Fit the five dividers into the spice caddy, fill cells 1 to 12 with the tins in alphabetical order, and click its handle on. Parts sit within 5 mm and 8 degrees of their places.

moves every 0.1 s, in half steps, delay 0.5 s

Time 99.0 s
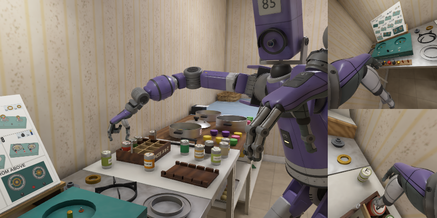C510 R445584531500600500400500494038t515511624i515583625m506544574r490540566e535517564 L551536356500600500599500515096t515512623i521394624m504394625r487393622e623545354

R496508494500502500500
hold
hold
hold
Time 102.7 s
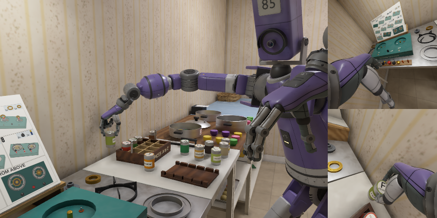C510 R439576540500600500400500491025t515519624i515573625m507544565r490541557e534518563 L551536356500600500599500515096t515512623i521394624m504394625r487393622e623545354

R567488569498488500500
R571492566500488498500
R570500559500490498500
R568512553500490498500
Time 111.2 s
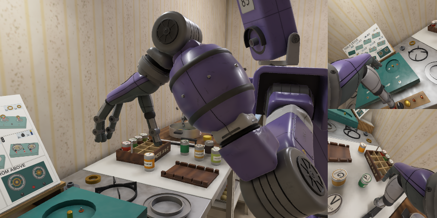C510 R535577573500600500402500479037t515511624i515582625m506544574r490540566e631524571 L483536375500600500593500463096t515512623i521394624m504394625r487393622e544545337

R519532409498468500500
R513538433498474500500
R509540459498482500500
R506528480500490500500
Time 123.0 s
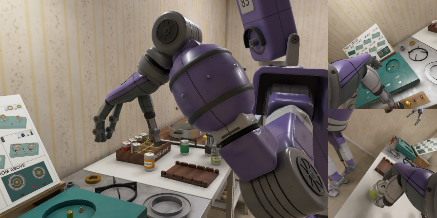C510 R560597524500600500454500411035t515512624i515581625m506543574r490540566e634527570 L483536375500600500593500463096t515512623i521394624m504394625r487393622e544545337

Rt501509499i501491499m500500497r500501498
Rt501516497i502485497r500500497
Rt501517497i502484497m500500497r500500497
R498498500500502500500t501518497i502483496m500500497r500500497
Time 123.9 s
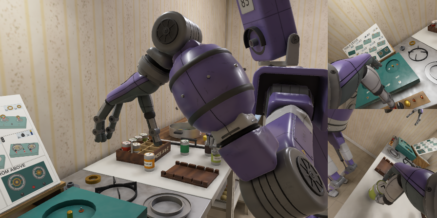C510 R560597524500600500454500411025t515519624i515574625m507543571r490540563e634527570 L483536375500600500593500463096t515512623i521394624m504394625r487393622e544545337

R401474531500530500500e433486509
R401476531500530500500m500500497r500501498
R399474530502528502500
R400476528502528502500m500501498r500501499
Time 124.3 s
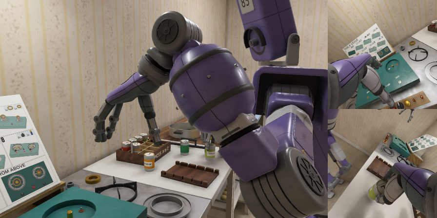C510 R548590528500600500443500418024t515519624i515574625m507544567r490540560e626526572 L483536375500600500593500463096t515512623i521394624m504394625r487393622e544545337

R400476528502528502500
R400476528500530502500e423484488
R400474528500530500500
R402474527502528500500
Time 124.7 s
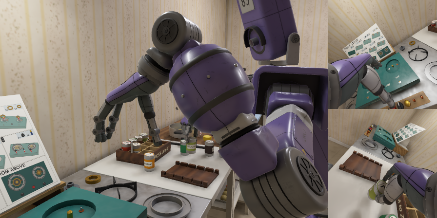C510 R526584535501600499426500432025t515519624i515574625m507544564r490541557e610524573 L483536375500600500593500463096t515512623i521394624m504394625r487393622e544545337

R400474524502528502500
R402476523502528502500
R408482521502526502500e425486464
R429496515502522502500
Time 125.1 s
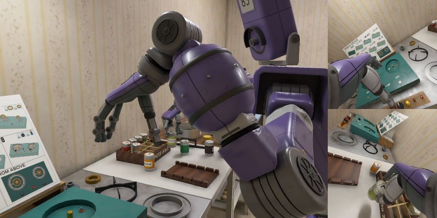C510 R504579541500600499413500450025t515519624i515574625m507545563r490542556e593521571 L483536375500600500593500463096t515512623i521394624m504394625r487393622e544545337

R449508510502516500500
R473512506502508500500
hold
hold
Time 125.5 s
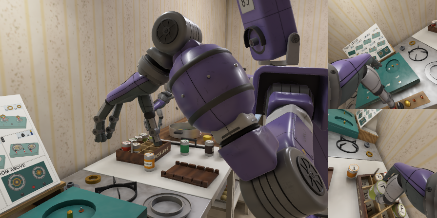C510 R482573546500600499405500469025t515519624i515574625m507545563r490542556e576518564 L483536375500600500593500463096t515512623i521394624m504394625r487393622e544545337

hold
hold
hold
hold
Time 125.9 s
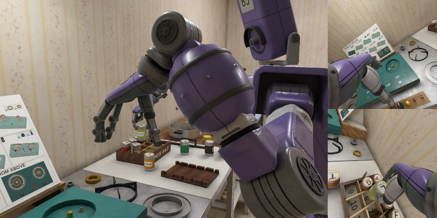C510 R473574548500600500402500479025t515519624i515574625m507545563r490542556e569519560 L483536375500600500593500463096t515512623i521394624m504394625r487393622e544545337

R500520502
R500538504500500498500
R500542502
R498534500
R500530500
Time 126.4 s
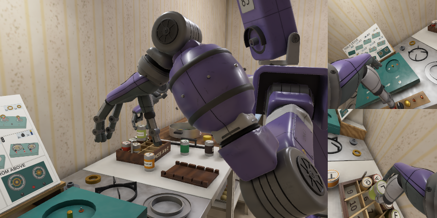C510 R473574548500600500402500479025t515519624i515574625m507545563r490542556e570519560 L483536375500600500593500463096t515512623i521394624m504394625r487393622e544545337

R500528500t502518496r500501499
R500532500
R500540498e496514498
R500538500e496514498
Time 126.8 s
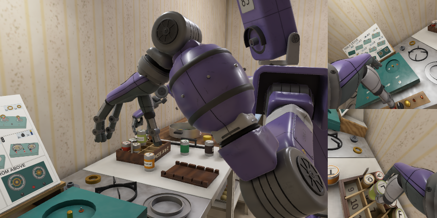C510 R473582548501600500402501479025t515519624i515574625m507545563r490542556e569523560 L483536375500600500593500463096t515512623i521394624m504394625r487393622e544545337

R500532500e498516498
R500518500e498506498
hold
hold
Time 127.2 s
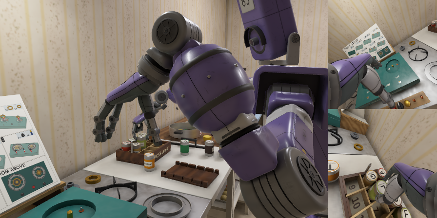C510 R473590548501600500402501479025t515519624i515574625m507545563r490543555e568526559 L483536375500600500593500463096t515512623i521394624m504394625r487393622e544545337

hold
hold
Rt501509499i501491499
Rt499500500i500499500
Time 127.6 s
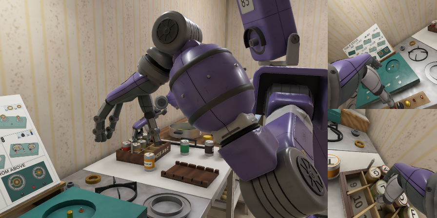C510 R473594548501600500402501479025t516519624i515574625m507545563r490543555e567528559 L483536375500600500593500463096t515512623i521394624m504394625r487393622e544545337

Rt500499500i500501500
Rt500499500i500502500
Rt500498500i500502500
Rt500498500i500502500
Rt500493500i500506500m500499504r500498504
Rt500494500m500498507r500497506
Rt500496500m500498507r500498508
Rm500500506
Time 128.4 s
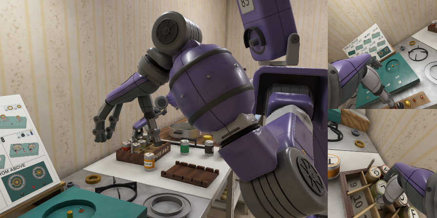C510 R473594548501600500402501479029t515517624i515577625m507545563r490543555e567528559 L483536375500600500593500463096t515512623i521394624m504394625r487393622e544545337

R500498500m500501505r500500504
R500496500
R504484502r500500502
R512464503
R536458505
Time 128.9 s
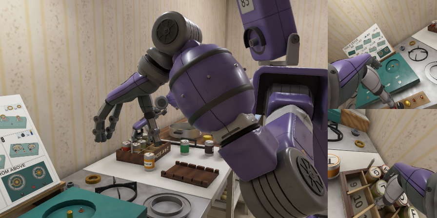C510 R473594548501600500402501479036t515511624i515582625m507542570r490540562e567528559 L483536375500600500593500463096t515512623i521394624m504394625r487393622e544545337

R569470509
R593484515498500500500
R601490516e595484539
R601494516
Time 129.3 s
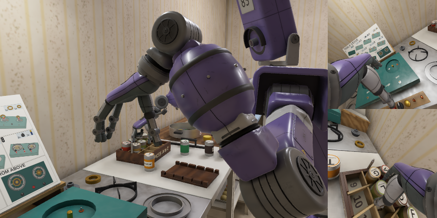C510 R474591549501600500402501479037t515511624i515582625m507543574r490540566e569526560 L483536375500600500593500463096t515512623i521394624m504394625r487393622e544545337

R603494514
R603498514
R601498516
R603498518
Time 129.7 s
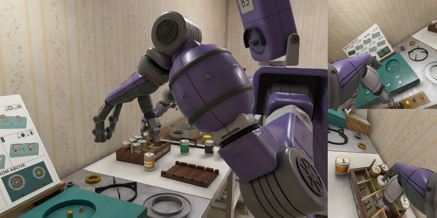C510 R489586551500600500402500479037t515511624i515582625m507544574r490541566e587522569 L483536375500600500593500463096t515512623i521394624m504394625r487393622e544545337

R601498516
R603500516
R601502516
R601502516
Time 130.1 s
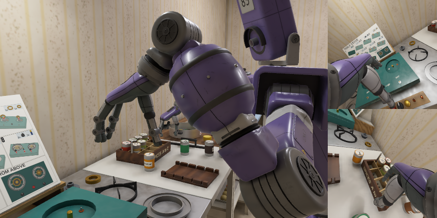C510 R512584554500600500402500479037t515511624i515582625m507544574r490541566e610522573 L483536375500600500593500463096t515512623i521394624m504394625r487393622e544545337

R601502516500500500500e603518460
R601504516e600520452
R601506516e594522445
R599508516e587520440
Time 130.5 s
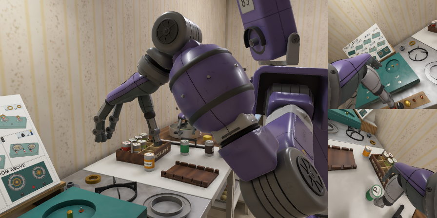C510 R534584558500600500402500479037t515511624i515582625m507544574r490541566e633525570 L483536375500600500593500463096t515512623i521394624m504394625r487393622e544545337

R599510516e581518436
R583516512e560512444
R566526509
R542524507
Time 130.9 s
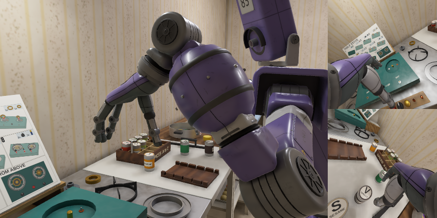C510 R557585561499600500402499479037t515511624i515582625m507544574r490541566e656529560 L483536375500600500593500463096t515512623i521394624m504394625r487393622e544545337

R516512503
hold
hold
hold
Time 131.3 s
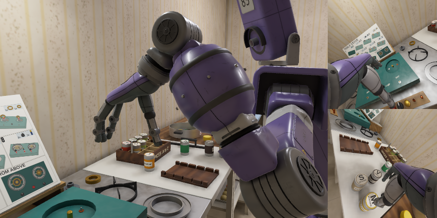C510 R577588564499600500402499479037t515511624i515582625m507544574r490541566e670533547 L483536375500600500593500463096t515512623i521394624m504394625r487393622e544545337

hold
hold
hold
R498514500
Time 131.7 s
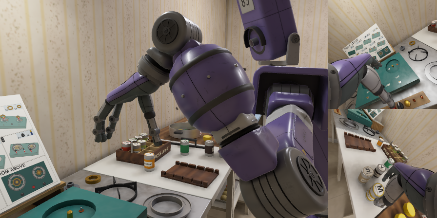C510 R580590565500600500402500479037t515511624i515582625m507544574r490541566e671533546 L483536375500600500593500463096t515512623i521394624m504394625r487393622e544545337

R498530500
R500532500
R500524500
R500514498
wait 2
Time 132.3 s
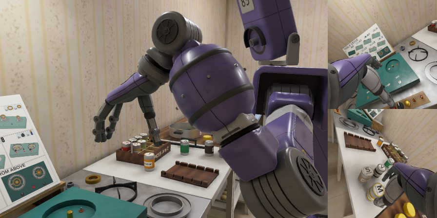C510 R580592565500600500402500479037t515511624i515582625m507544574r490541566e671533547 L483536375500600500593500463096t515512623i521394624m504394625r487393622e544545337

hold
Rt500506500i500495500
Rt500511500
Ri500495500
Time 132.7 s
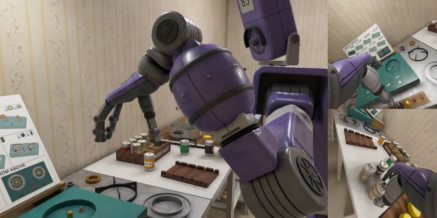C510 R580597564500600500402500479037t515511624i515582625m507544574r490541566e670532547 L483536375500600500593500463096t515512623i521394624m504394625r487393622e544545337

Rt500503500i500495500
Rt500498500i500498500
Rt500504499i500494499r500500499
Rt501513498i501489498m500500497r500500497
Rt501517497i502484497
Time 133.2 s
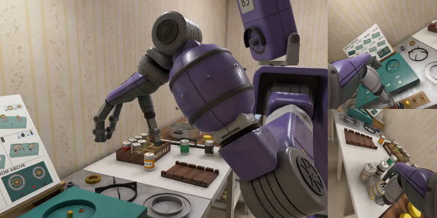C510 R580597564500600500402500479027t515519624i515578625m507544574r490541566e670532547 L483536375500600500593500463096t515512623i521394624m504394625r487393622e544545337

R498484500m500500497r500500497e502506496
R494454500t501517496i502482496m500500497r500500497e504504498
R480432500m500500497e493498510
R458420499m500500497r500500497
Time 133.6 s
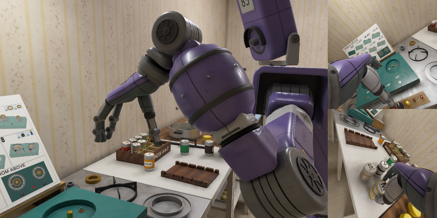C510 R580597564500600500402500479025t515519624i515575625m507544573r490541565e670532547 L483536375500600500593500463096t515512623i521394624m504394625r487393622e544545337

R436424497m500500497
R420436496m500500497r500501497
R410452497
R402462496m500500497r500501498
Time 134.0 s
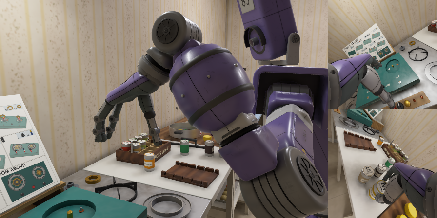C510 R578588564500600500402500479024t516520624i516575625m507544569r490541561e670533547 L483536375500600500593500463096t515512623i521394624m504394625r487393622e544545337

R398470496
R398478496m500501498r500501498
R398482496
R398486494
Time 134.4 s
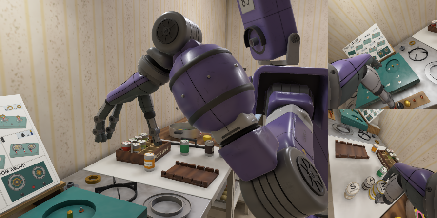C510 R562574564500600500402500479024t516520624i516574625m507544566r490541558e657529559 L483536375500600500593500463096t515512623i521394624m504394625r487393622e544545337

R396492494
R396496496e400478516
R398498496
R396500498
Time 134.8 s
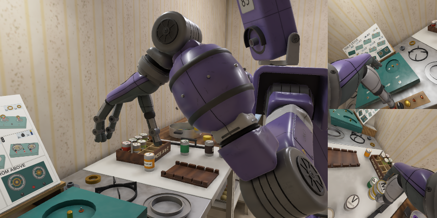C510 R539568563501600500402500479024t516520624i516574625m507544563r490543556e636524569 L483536375500600500593500463096t515512623i521394624m504394625r487393622e544545337

R396506496
R398508496
R400512496
R404514497e408500471
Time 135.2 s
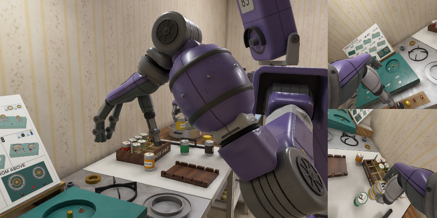C510 R516567562501600500402501479025t516520624i516574625m507545563r490543555e613520573 L483536375500600500593500463096t515512623i521394624m504394625r487393622e544545337

R418520500
R440528501
R464526501
R486512501
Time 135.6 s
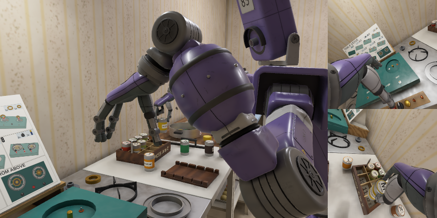C510 R493569561501600499402501479025t516520624i516574625m507545563r490543555e590519570 L483536375500600500593500463096t515512623i521394624m504394625r487393622e544545337

R498502502
hold
hold
hold
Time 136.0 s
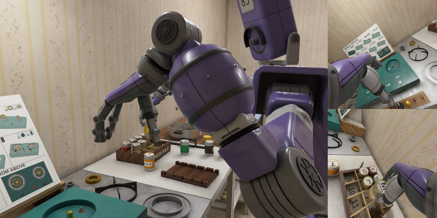C510 R479574560501600499402501479025t516520624i516574625m507545563r490543555e576521564 L483537375500600500593500463096t515512623i521394624m504394625r487393622e544545337

hold
hold
R502520502
R502538502
R502542502
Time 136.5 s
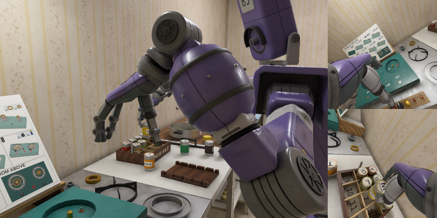C510 R479574560500600500402500479025t516520624i516574625m507545563r490543555e576522564 L483536375500600500593500463096t515512623i521394624m504394625r487393622e544545337

R500534502
R500528500
R500528500
R498532500
R500538500e494510498
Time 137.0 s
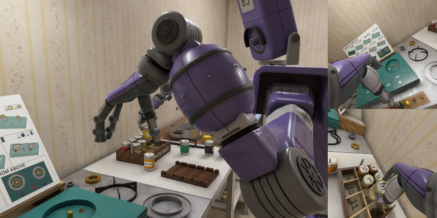C510 R479580561500600500402500479025t516520624i516574625m507545563r490543555e576525564 L483536375500600500593500463096t515512623i521394624m504394625r487393622e544545337

R500538500
R500532500
R500518498
hold
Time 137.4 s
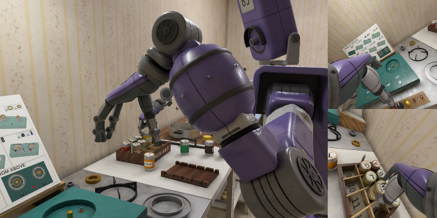C510 R479587561500600500402500479025t516520624i516574625m507545563r490543555e575528563 L483536375500600500593500463096t515512623i521394624m504394625r487393622e544545337

hold
hold
Rt501509499i501491499
Rt500499500i500499500
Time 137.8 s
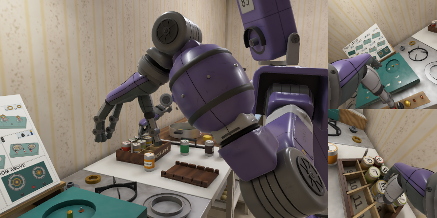C510 R479594561500600500402500479025t515520624i516574625m507545563r490543555e574530563 L483536375500600500593500463096t515512623i521394624m504394625r487393622e544545337

Ri500501500
Rt500499500i500502500
Rt500498500i500502500
Rt500497500i500502500
Rt500493500i500506500m500499504r500499504
Ri500505500m500498507r500498506
Rm500499508r500497507
Rm500500506r500499506
R500498500m500501504r500500504
R500496500m500500503r500500503
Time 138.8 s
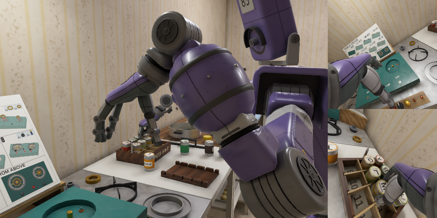C510 R479594561500600500402500479030t515516624i515578625m507545563r490543556e574530563 L483536375500600500593500463096t515512623i521394624m504394625r487393622e544545337

R502482504500502500500
R506462506500508500500r500500501
R517454519500516500500
R533466541500526500500
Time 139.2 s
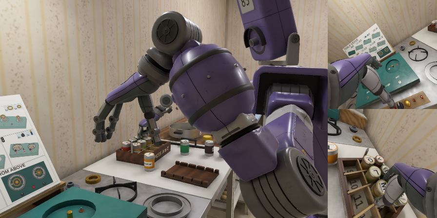C510 R479594561500600500402500479037t515511624i515582625m507543572r490540564e574530563 L483536375500600500593500463096t515512623i521394624m504394625r487393622e544545337

R537480561500534500500
R529490568500536500500e529482512
R519494572500536500500
R508498575500536500500
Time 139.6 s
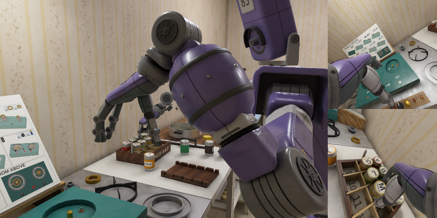C510 R480588562500600500401500483037t515511624i515582625m507543574r490540566e577527565 L483536375500600500593500463096t515512623i521394624m504394625r487393622e544545337

R502504578500538498500
R494506576500536500500
R486508573502536500500
R483510567502534500500
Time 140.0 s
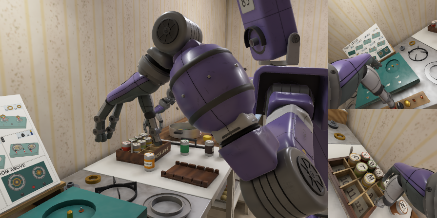C510 R487584575500600500400500508037t515511624i515582625m507543574r490540566e584523568 L483536375500600500593500463096t515512623i521394624m504394625r487393622e544545337

R484518557502528500500
R489526537502520500500
R492524519500514500500
R495512510
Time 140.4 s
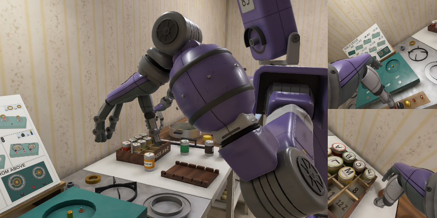C510 R487585592500600499407500535037t515511624i515582625m507543574r490540566e580524566 L483536375500600500593500463096t515512623i521394624m504394625r487393622e544545337

hold
hold
hold
hold
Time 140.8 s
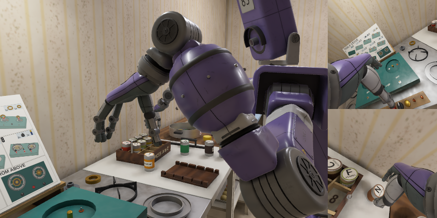C510 R484589602500600500415500553037t515511624i515582625m507543574r490540566e572528562 L483536375500600500593500463096t515512623i521394624m504394625r487393622e544545337

hold
hold
R502516500
R504530500
R504532500
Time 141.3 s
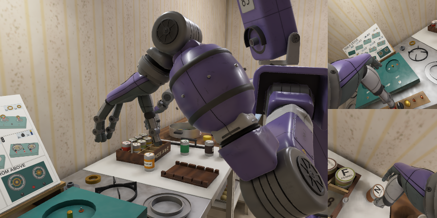C510 R484590603500600500416500554037t515511624i515582625m507543574r490540566e572528562 L483536375500600500593500463096t515512623i521394624m504394625r487393622e544545337

R500526500e496506496
R500514500
hold
R500500498
hold
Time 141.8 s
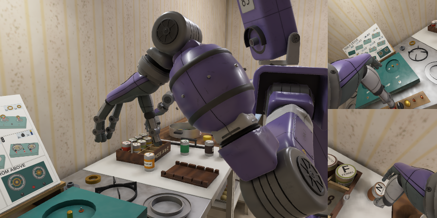C510 R484595603500600499416500554037t515511624i515582625m507543574r490540566e572531561 L483536375500600500593500463096t515512623i521394624m504394625r487393622e544545337

hold
Rt500503500i500497500
Rt500509500i500492500
Rt500502500i500498500
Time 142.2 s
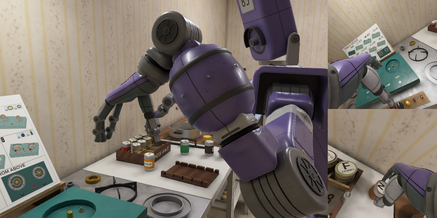C510 R484597603500600500416500554037t515511624i515582625m507543574r490540566e571531561 L483536375500600500593500463096t515512623i521394624m504394625r487393622e544545337

Rt500508500i500493500m500500499r500500499
Rt500502500i500497500m500501500r500501500
Rt500503500i500495500r500500501
Rt500502500r500500501
Rt501509499i501491499m500500498r500500498
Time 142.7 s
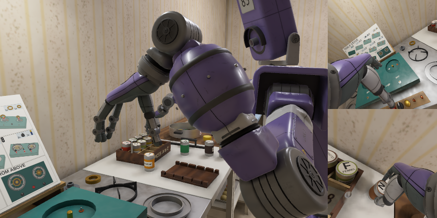C510 R484597603500600500416500554029t515516624i515577625m507543574r490540566e571531561 L483536375500600500593500463096t515512623i521394624m504394625r487393622e544545337

Rt501516497i502485497m500500497r500500497
Rt501517497i502484497m500500497r500500497
R500496500500498500500t501518496i502482496m500500497r500500497
R500472500500492500500m500500497r500500497
R500442496500484500500m500500497r500500497
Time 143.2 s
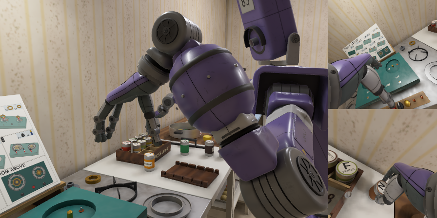C510 R484597603500600500416500554026t515518624i515574625m507544574r490540566e571531561 L483536375500600500593500463096t515512623i521394624m504394625r487393622e544545337

R501424488502474500500m500500497r500500497
R500416478500468500500
R500420470500466500500m500500497r500501497
R501426458500466500500
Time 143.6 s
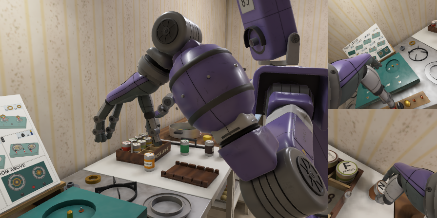C510 R484594603500600499414500552025t515519624i516574625m507544569r490541562e572530562 L483536375500600500593500463096t515512623i521394624m504394625r487393622e544545337

R502432446498466500500m500500497r500501498e519466508
R503442438498466500500
R504458428500464500500i501482496m500501498r500501499
R502480422500464500500
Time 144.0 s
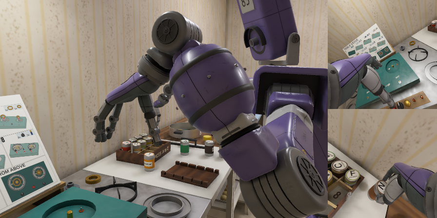C510 R484577598500600500405500531025t515519624i516574625m507544566r490541559e576523564 L483536375500600500593500463096t515512623i521394624m504394625r487393622e544545337

R502510428498466500500
R502538446498470500500
R500550470498478500500
R499546486498484500500
